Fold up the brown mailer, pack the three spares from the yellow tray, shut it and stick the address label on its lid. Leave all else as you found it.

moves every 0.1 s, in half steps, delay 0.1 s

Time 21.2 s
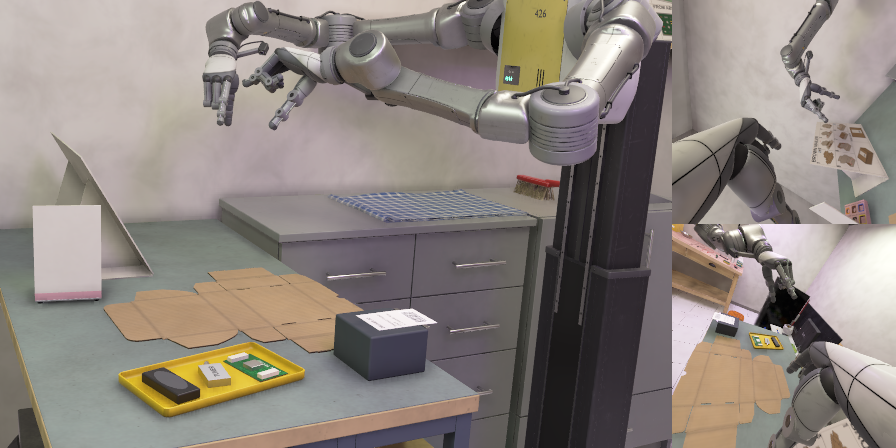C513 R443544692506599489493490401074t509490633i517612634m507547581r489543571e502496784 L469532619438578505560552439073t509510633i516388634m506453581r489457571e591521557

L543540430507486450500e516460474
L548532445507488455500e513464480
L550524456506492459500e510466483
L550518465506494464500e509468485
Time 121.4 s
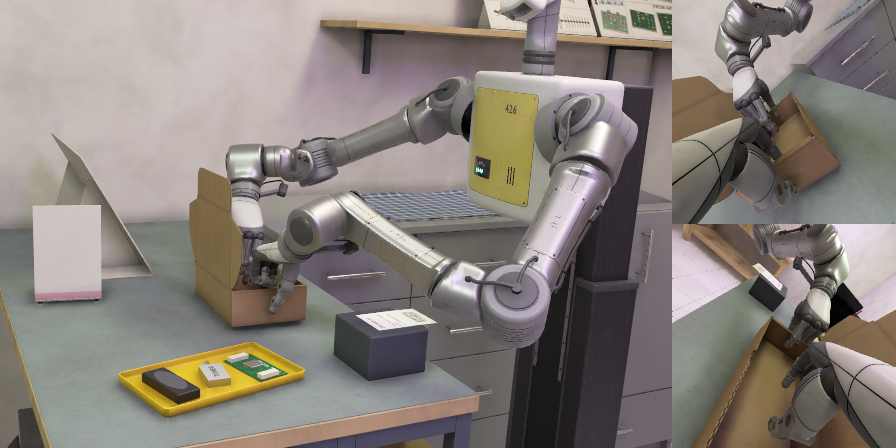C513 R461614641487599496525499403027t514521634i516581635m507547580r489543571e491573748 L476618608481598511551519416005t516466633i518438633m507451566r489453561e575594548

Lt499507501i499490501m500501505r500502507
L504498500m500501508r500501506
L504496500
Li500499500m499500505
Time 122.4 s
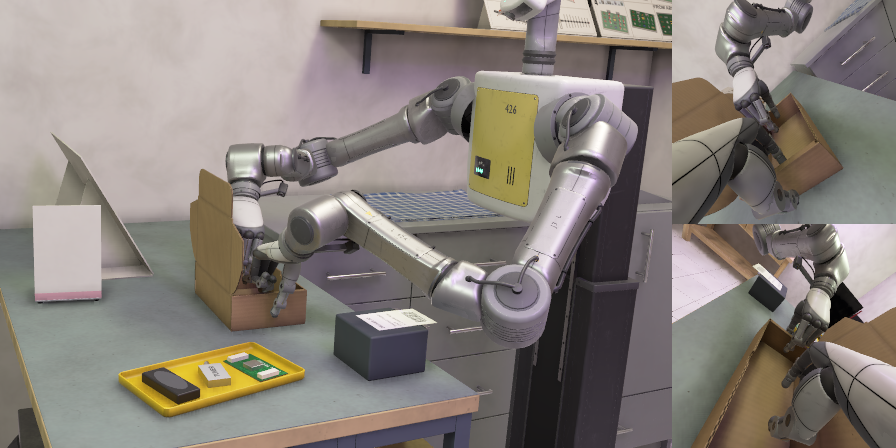C513 R461614641487599496525499403027t514521634i516581635m507547580r489543571e491572748 L476618608481598511551519416022t514476634i516422635m507453580r489456571e575593548

R503458499e499462495 L503458499e497460501
R503448499e498454496 L503448502e496454500
R502444501e496452495 L502446501e494452499
R502452501e498456496 L502452501e496456500
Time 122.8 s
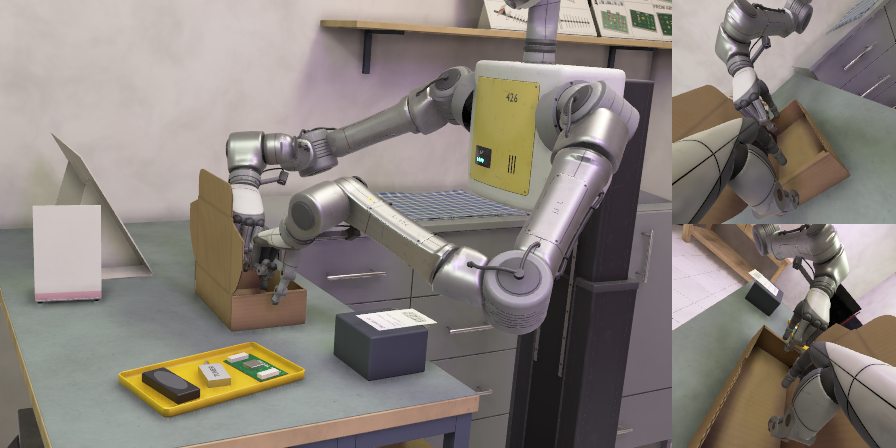C513 R461606641486599496525499403027t514521634i516581635m507547580r489543571e491565748 L477610608481598511551519416022t514476634i516422635m507453580r489456571e575587548

R503456499e499460495 L503456499e497458501
R503458499e499460495 L503458499e499458502
R503456499e499458495 L503456499e497456501
R503458502e499458497 L502458501e496456502
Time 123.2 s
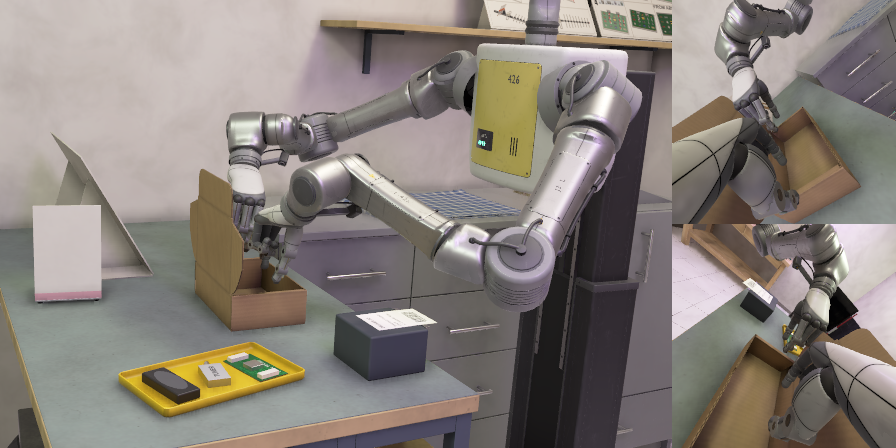C513 R461596641487599496525499403027t514521634i516581635m507547580r489543571e490554748 L477600608481598511551519416022t514476634i516422635m507453580r489456571e575576548

R503456502e499458497 L502456501e496456502
R503456499e499458495 L502454501e496456502
R503458499e499460495 L503458499e499458502
R503468499e501464494 L503470499e500462504
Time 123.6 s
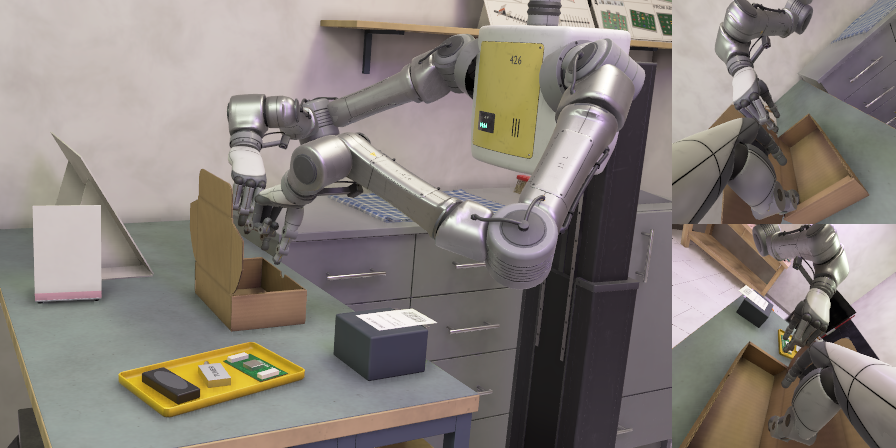C513 R461587641487599496525499403027t514521634i516581635m507547580r489543571e490545748 L477591608481598511551519416022t514476634i516422635m507453580r489456571e575567548

L503484499e500478504
L502494501e498492503
hold
hold
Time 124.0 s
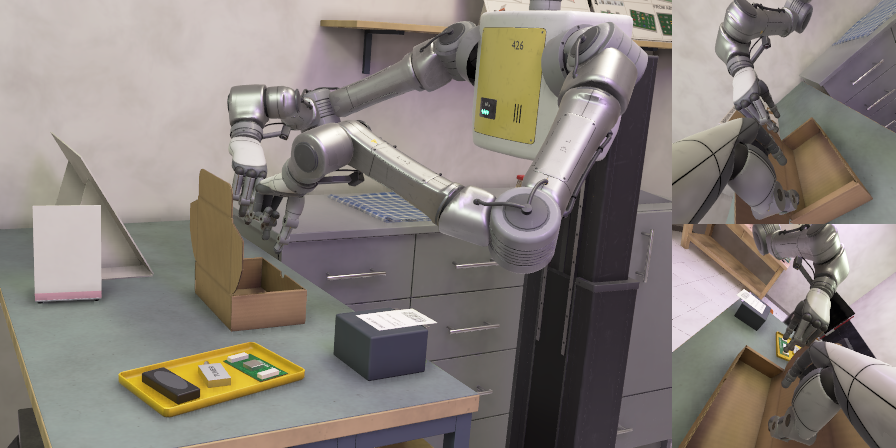C513 R461584641487599496525499403027t514521634i516581635m507547580r489543571e491543748 L477588608481598511551519416022t514476634i516422635m507453580r489456571e575564548

hold
hold
Lt500502500i500497501
Lt498511502i499487502
Lt496523502i499479502
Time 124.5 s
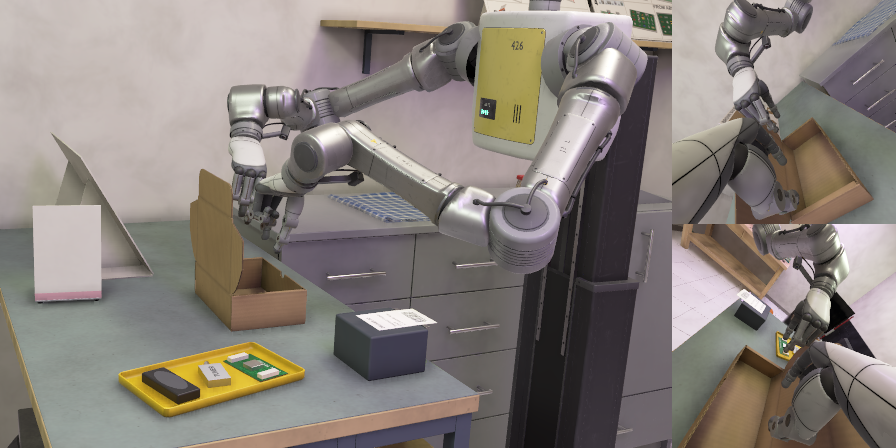C513 R461584641487599496525499403027t514521634i516581635m507547580r489543571e491543748 L477588608481598511551519416023t514477634i516421635m507453580r489456571e575564548

Lt495528499i500472498
Lt497523497i501478497
hold
hold
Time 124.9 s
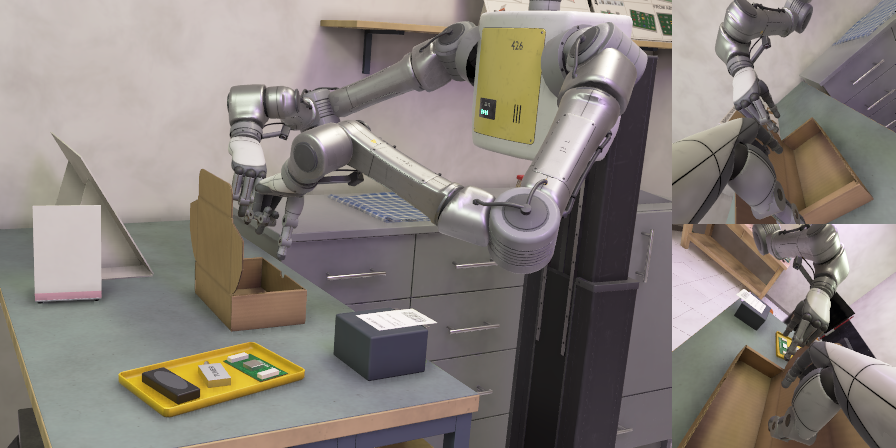C513 R461584641487599496525499403027t514521634i516581635m507547580r489543571e491543748 L476588608481598511551519416065t510504635i516392635m507453580r489456571e575564548

hold
R500498512497500501500 L518504485501484498500t500498500i500501500
R498498522496498502500t501503500i500496500 L534512471502470497500t501494500i500505501
R498498529495498504500t501504500 L544514463502464497500t502491501i500508501
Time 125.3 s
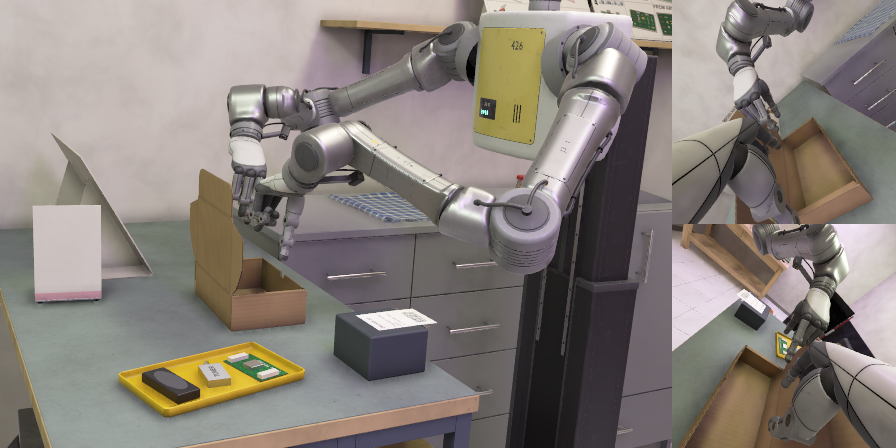C513 R460584642486599495525498403027t514521634i516581635m507547580r489543571e491542749 L477588607481598510554519418073t509510633i516388634m507453580r489456571e577565548

R501500529495498501500i500496500 L544512463502462497500t502490501i500509501
R498502529495500501500t501503500i500496500 L541514464501462494500t502490500i500510500
R495502527495500501500t501503500i500496500 L536516464501462494500t502489497i500510499
R495502527495498501500i500496500 L532516463501462494500t502490495i500511496
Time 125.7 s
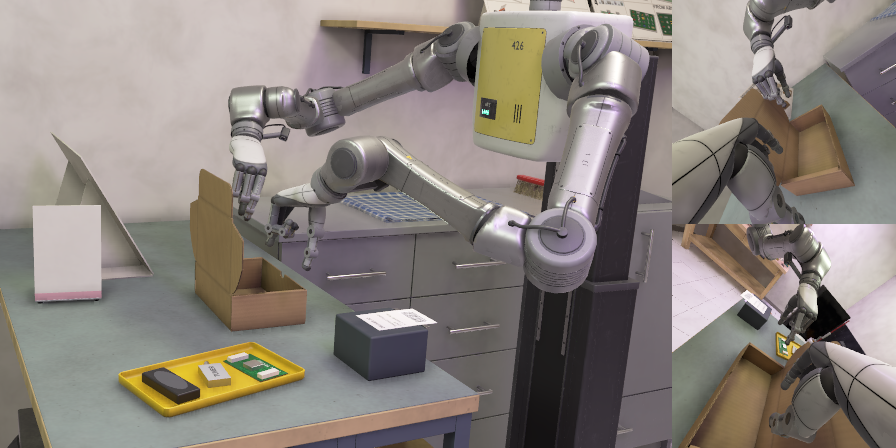C513 R460584647485598491526495404021t514525634i516577635m507547580r489543571e494542755 L486591599482598507575518436056t511498634i517399636m507453580r489456571e590572548

R497502528495498504500 L527514463500462496500t502491492i499510492
R498500529495498504500t501512497i501488497m500500498r500500498 L521512461500462496500t502491491i499510490
R497498528495498501500t500501500i499499500m500499500r500499500 L516512463500464496500t502490493i500510492
R497502528495498501500t500506499i500494499m500500499r500500499 L507512462500464496500t502490496i501510496
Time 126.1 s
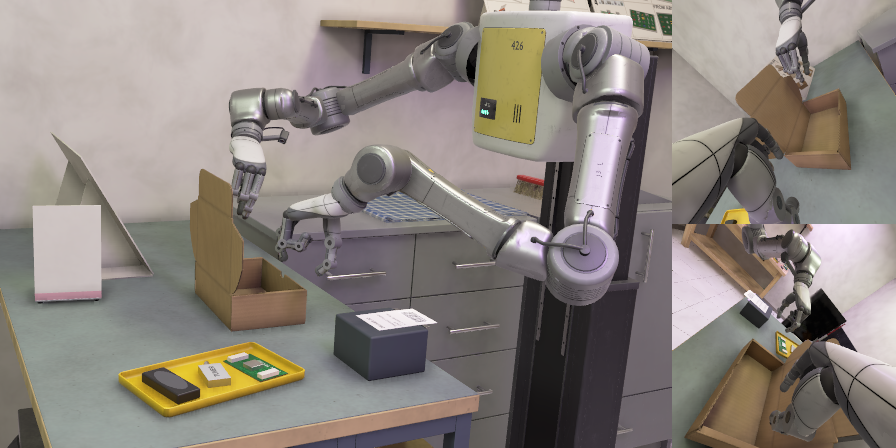C513 R458585653483598487527492404014t515529633i517571635m507547580r489543571e497542761 L491595591484599504590516459035t514485626i516414628m507453580r489456571e600578552

R497502528495500501500t500511497i501489497m500500497r500501497 L499512460501462494500t502492499i501504499
R498500527495500501500t500497501i500503501m500501501r500501501 L493512458501462494500i501503500
R497500528496498502500m500500502 L487510457500462496500i500503500
R497500528495498504500 L483508459500462496500t499504503i501507498m500500499r500500499
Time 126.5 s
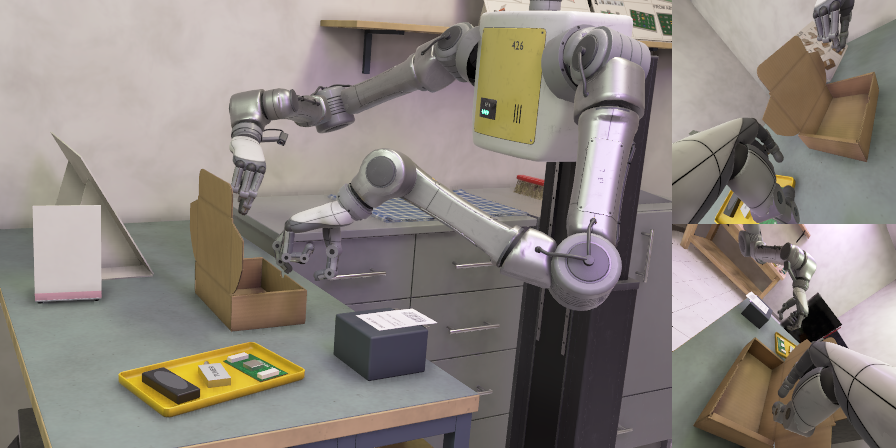C513 R457585659482597483528488405000t517538632i518562633m507547577r489544569e500541767 L491597582487599502598513485021t515475622i517422624m507453580r489456571e602582557

R498500527493498503500 L483508459500462496500t499507500i500501500m500500501r500500501
R498502527495498501500 L481508458500462496500t500503499i500501500m500500501r500500501
R498502527495498501500 L482510456500462496500m500500501r500500501
R497500528496500502500 L482510456500462496500t501496499
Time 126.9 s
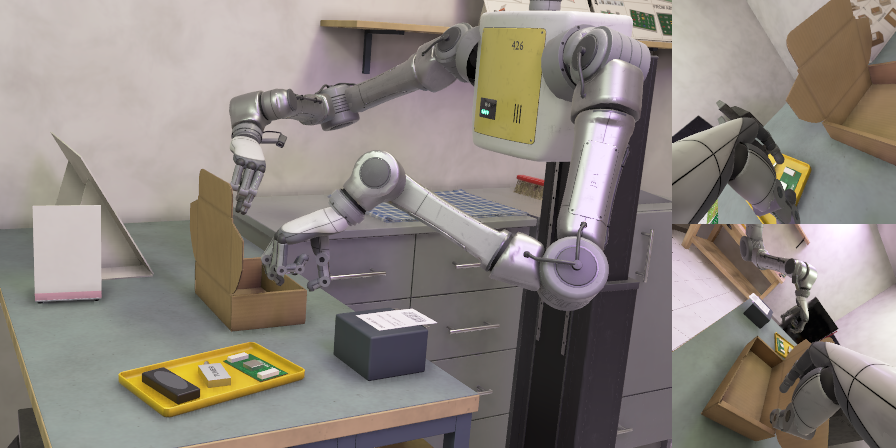C513 R456586664480596479530485406014t515529634i517572636m507547580r489544572e503540772 L488599573491600500599509512024t515479623i517425623m507453580r489457572e598584562

R498500529496500502500 L482510456500462496500i500503499r500500499
R498500527493498503500 L482508456501462494500t501489498i502511497m500500497r500500497
R498500527493498503500 L481508458501464494500t500499500i500499500m500500499r500500499
R497502528496498502500 L482508456499464495500t500499500i500499500
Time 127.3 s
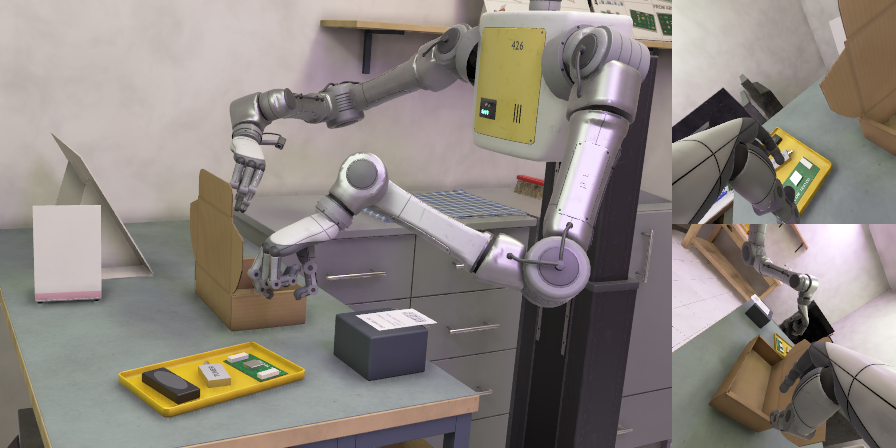C513 R455586670479594475531482407015t515529634i517572636m507547580r489544572e507539776 L484602564494600500592505538017t516474622i518429623m507453580r489456571e592585567

R497500528496498502500 L482508456499462495500i499494502m500500502
R498502527495498501500 L482508456500462496500r500500501
R499500525495498501500 L485508460500464496500
R501500514 L490504475499478497500
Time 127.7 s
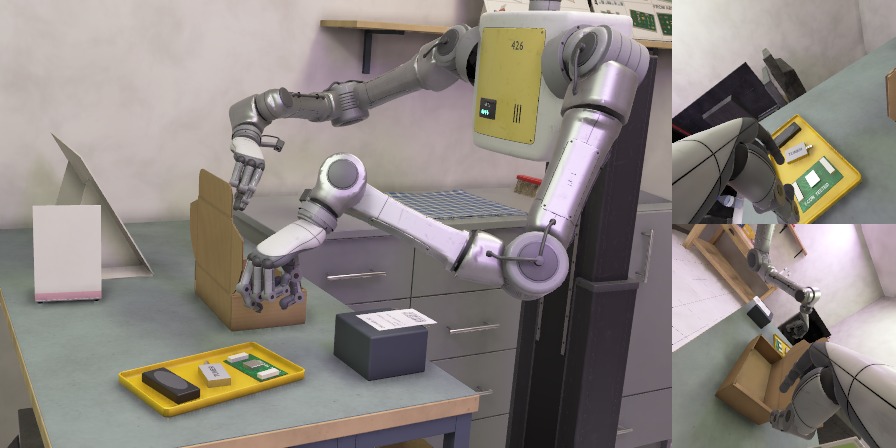C513 R454587676478593471532479408015t515529634i517572636m507547580r489544572e510538780 L480604555498600500579501561017t516473622i518426624m507453580r489456571e584584571

L496500491
hold
L503500499500500500500
hold
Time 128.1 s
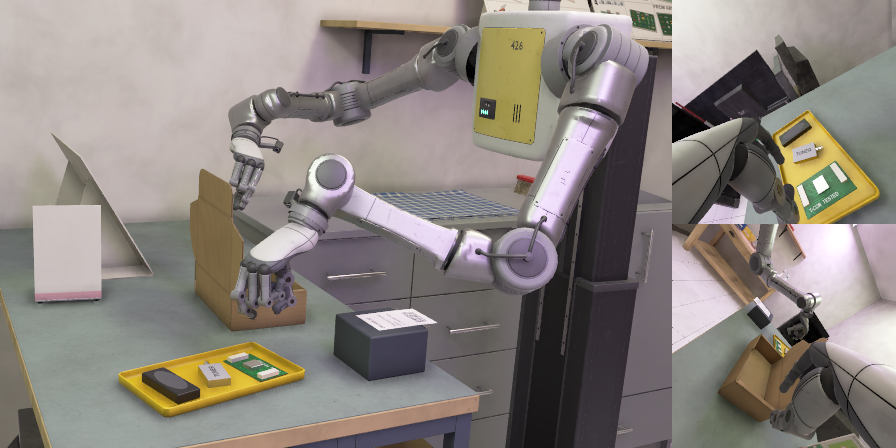C513 R454587678478593470533478408015t515529634i517572636m507547580r489544572e511538781 L479604552500600500572500569017t516473622i518426624m507453580r489456571e581583572

hold
L491528511500502500500
L481558519
R503498499 L483570520500502500500
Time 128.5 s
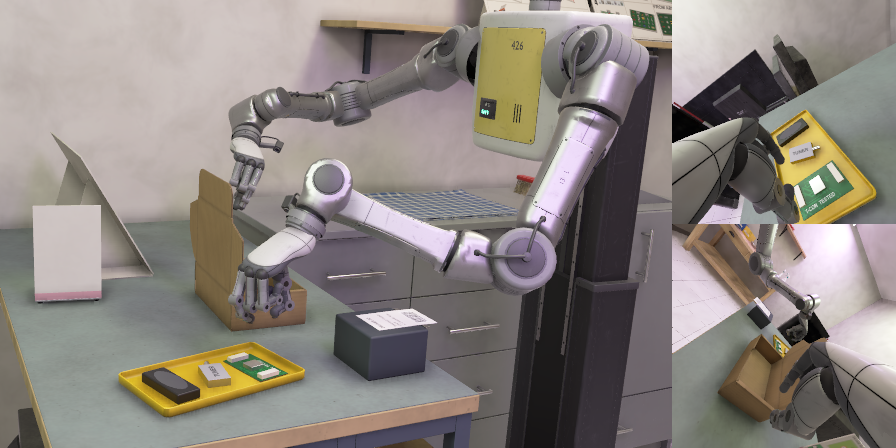C513 R454587678478593470533478408015t515529634i517572636m507547580r489544572e511538781 L477608553500600500573500568017t516473622i518426624m507453580r489456571e581583573

L489566514500502500500
L495560509
L500554504
L501544503
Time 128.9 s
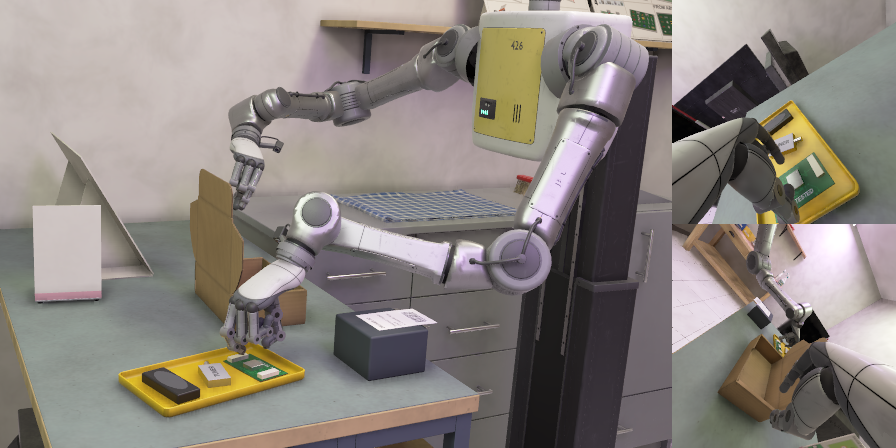C513 R454587678478593470533478408015t515529634i517572636m507547580r489544572e511538781 L474622556501600500574499568017t516473622i518426624m507453580r489456571e581584577

L502534501
L503518499
hold
hold
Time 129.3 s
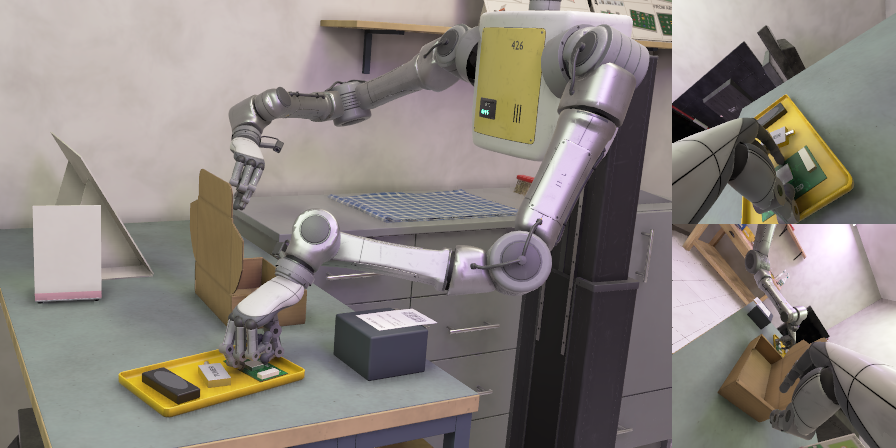C513 R454587678478593470533478408015t515529634i517572636m507547580r489544572e511538781 L474628556500600500574500568017t516473622i518426623m507453580r489456571e581585578

Lt500499500i500501500
Lt501495500i500504500
L503504499
hold
Lt500501500i500504501
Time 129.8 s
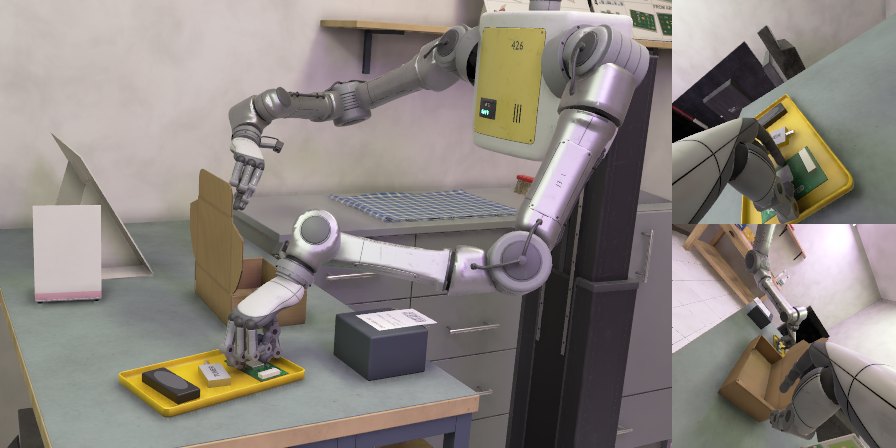C513 R454587678478593470533478408015t515529634i517572636m507547580r489544572e511538781 L474628556500600500574500568012t516470622i518429623m507453580r489456571e581585578

hold
Li501504501
Li500504500
Li500504501
Li500504501
Li500499500
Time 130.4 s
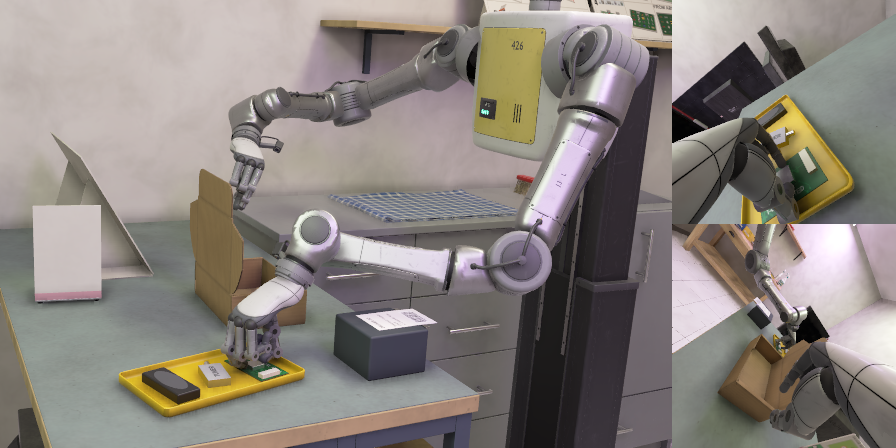C513 R454587678478593470533478408015t515529634i517572636m507547580r489544572e511538781 L474628556500600500574500568011t516472622i518435623m507453580r489456571e581585578

Lt500496499i500501499m500500499r500500499
Lt501493498i501503498m500500497r500500497
Lt501492498i501506498m500500496
Lt501492498r500500497
Lt500493499m500500497r500500497
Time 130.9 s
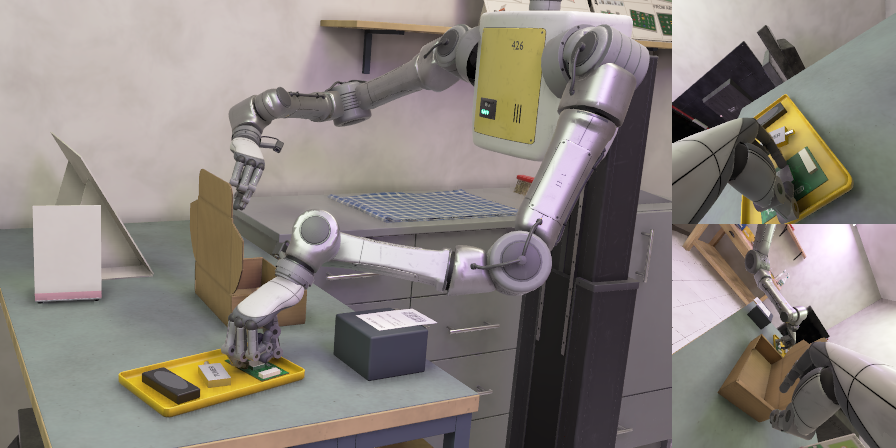C513 R454587678478593470533478408015t515529634i517572636m507547580r489544572e511538781 L474628556500600500574500568010t516470621i519435622m507453578r489456569e581585578

Lt500493499m500500497r500500497
Lt500493499m500500497r500500497
Lm500500497r500499497
L504498498
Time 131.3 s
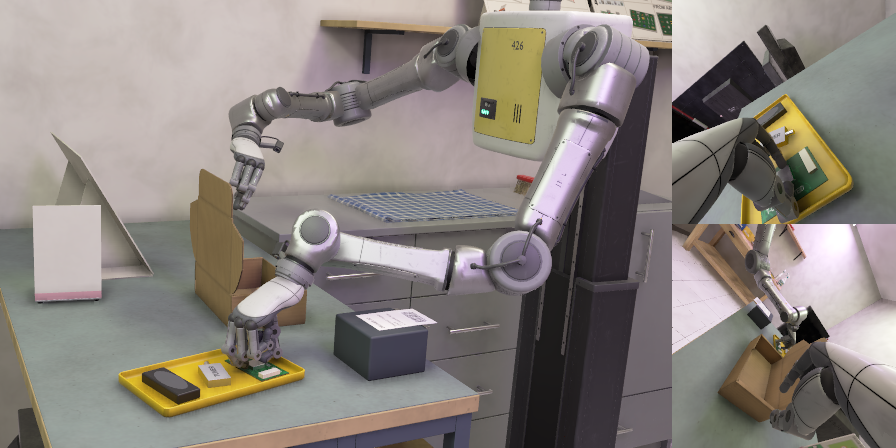C513 R454587678478593470533478408015t515529634i517572636m507547580r489544572e511538781 L474628556500600500574500568009t516470622i519435622m507453574r489456565e581585578

L504478500m500500497r500499497e496496491
L506454501
L508440510500508500500t501493498i501507498m500500497r500499498
L515442521500518500500
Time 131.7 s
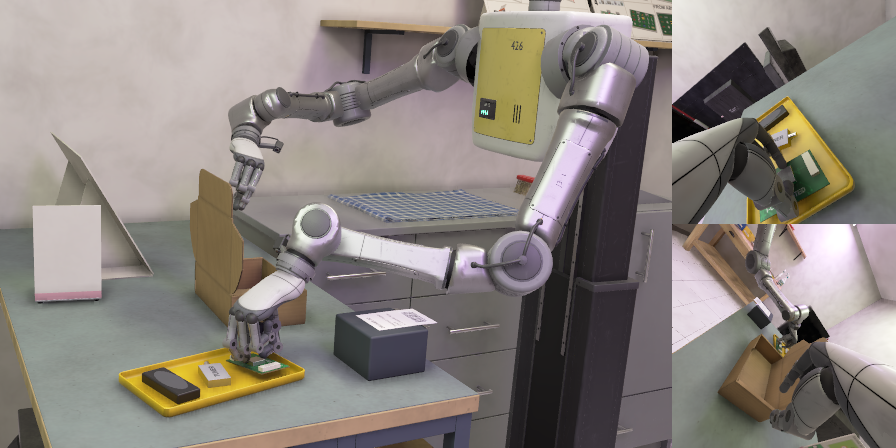C513 R454587678478593470533478408015t515529634i517572636m507547580r489544572e511538781 L475624557500600500574500568008t517469622i519435623m507453571r489455562e581585577

L522452532500536500500t500493498m500499498r500499499
L529464541498552499500
L534472549498560499500
L535476554500562500500e539492451
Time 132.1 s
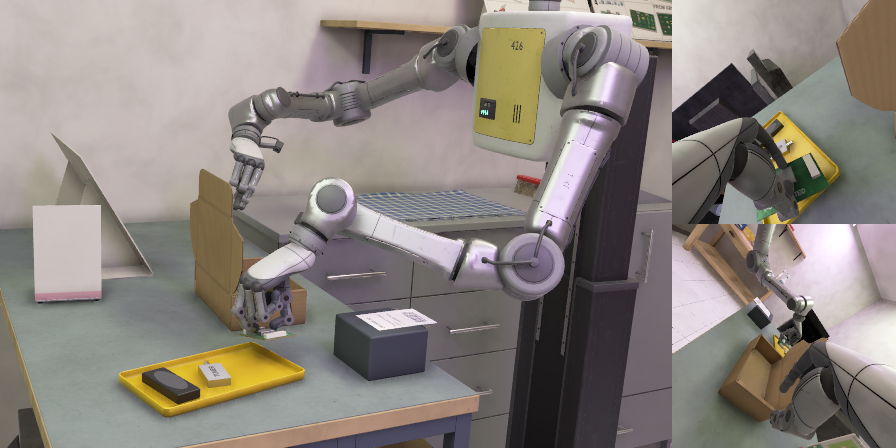C513 R454587678478593470533478408015t515529634i517572636m507547580r489544572e511538781 L479613564500600498590501544009t517469622i519435624m507452568r489454561e589585571

L537478555500562500500
L537478555500562500500
L537478555500562500500
L536480557502562501500
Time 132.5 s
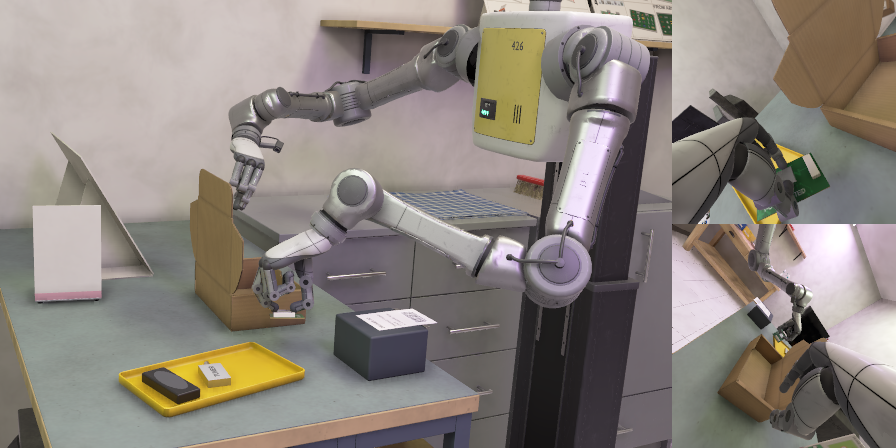C513 R454587678478593470533478408015t515529634i517572636m507547580r489544572e511538781 L485609574499600497600501507009t517469622i519435624m507452568r489454561e594584563

L531480557501562498500
L525482560501562498500
L509486566500556500500
L490490574502548501500
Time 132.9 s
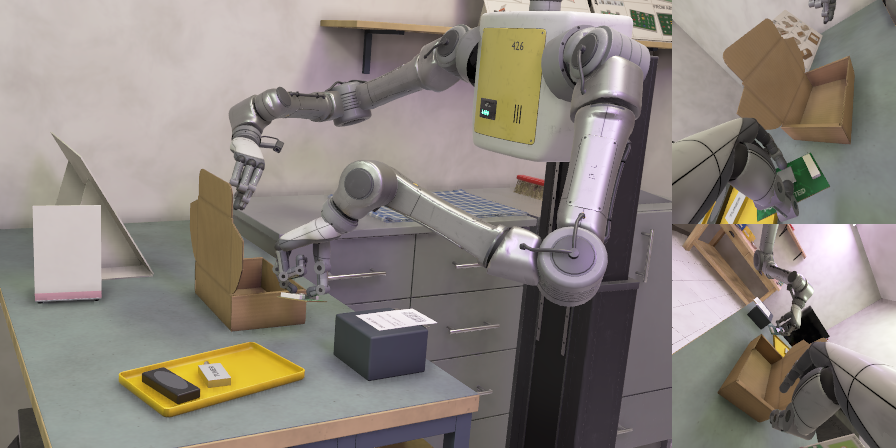C513 R454587678478593470533478408015t515529634i517572636m507547580r489544572e511538781 L491605587498600496593501463009t517469622i519435624m507452568r489454561e596578554

L469494582503540499500
L453500588501536498500
L444502592500534500500
L441502593500534500500
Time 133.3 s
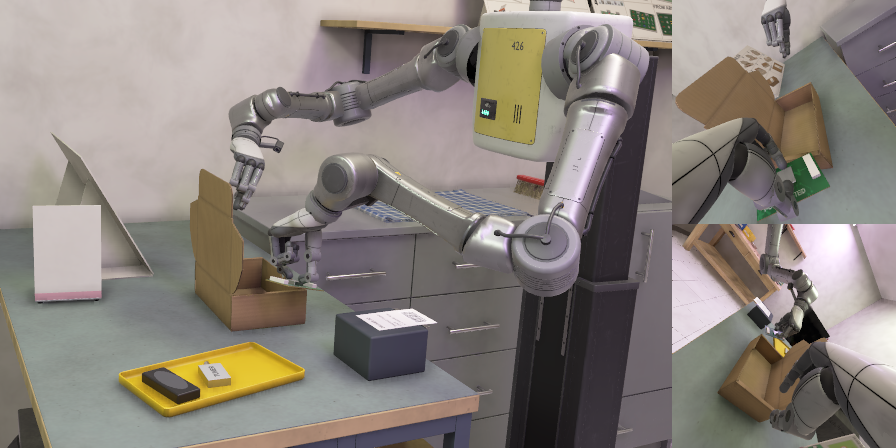C513 R454587678478593470533478408015t515529634i517572636m507547580r489544572e511538781 L486605603497600497577500437009t517469622i519435624m507452568r489454561e584575555

L441502593500532500500
L442502591501532503500
L448510581501532503500
L457522567501530503500t500492498i501508496m500499499r500499500
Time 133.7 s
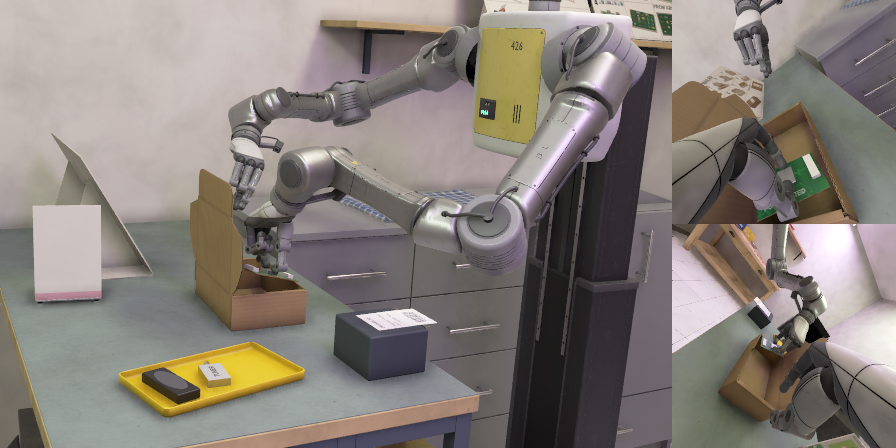C513 R454587678478593470533478408015t515529634i517572636m507547580r489544572e511538781 L473606623497600497560500420009t517469622i519435624m507452568r489454561e565569564

L468538548501518503500
L481552531
L493564515
L500566504
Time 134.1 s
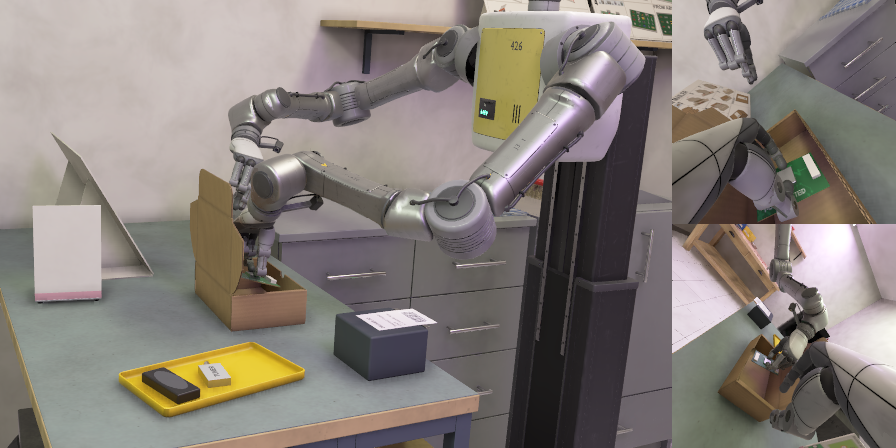C513 R454587678478593470533478408015t515529634i517572636m507547580r489544572e511538781 L465615635496600498548500412009t516469622i519435623m507451567r489453561e556568575

L504562498
L504550498
L504528498500500500500
L503510499
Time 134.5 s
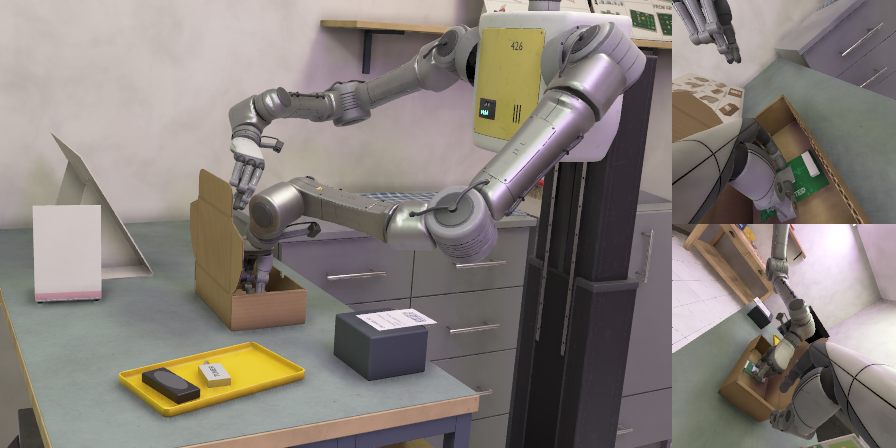C513 R454587678478593470533478408015t515529634i517572636m507547580r489544572e511538781 L465627635495600498548500412010t516469622i519436623m507451567r489453561e557570578

R503498499
hold
L501498498
hold
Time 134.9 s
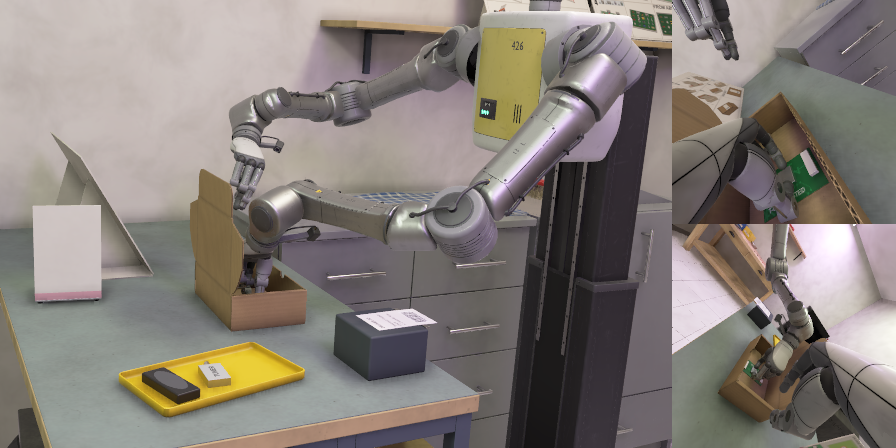C513 R454587678478593470533478408015t515529634i517572636m507547580r489544572e511538781 L465627635496600498548500412010t516470622i519436623m507451567r489453561e557570578

hold
hold
hold
L503498499
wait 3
Lt501494498i501505498
Lt500498499i500502499
Lt500501500i500499500
hold
Lt500501500i500498500
Lt500502500
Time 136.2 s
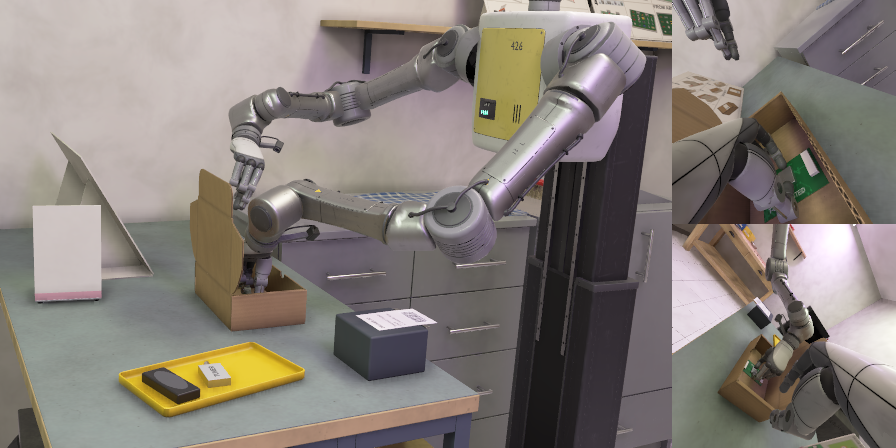C513 R454587678478593470533478408015t515529634i517572636m507547580r489544572e511538782 L465627635496600498548500412011t516470622i519434623m507451567r489453561e557570578

Lt499504500i499496500m500500501
Lt500503500i499494500m500501506r500502505
Lt500501500i499494501r500503507
Lt500498500m500500506r500503507
Lm500500506r500501506
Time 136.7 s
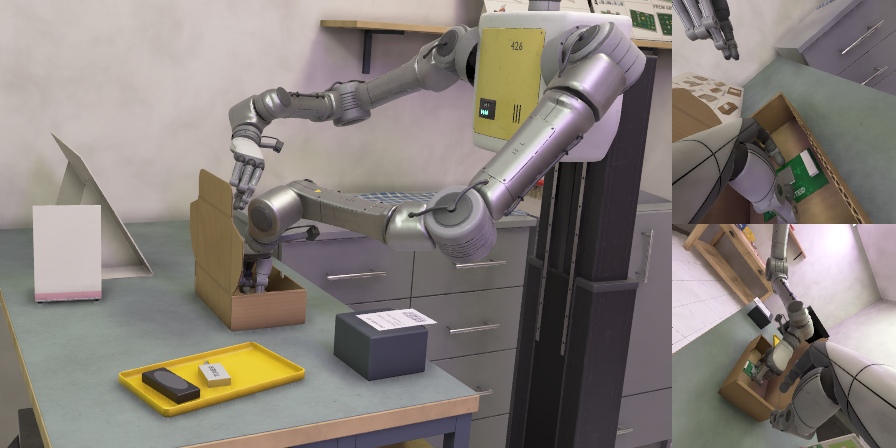C513 R454587678478593470533478408015t515529634i517572636m507547580r489544572e511538782 L465627635496600498548500412017t516473622i518428623m507452573r489456566e557570578

Lm500500506
L503492499m500501505
L504472498m500500502r500500501
L504446498m500500501
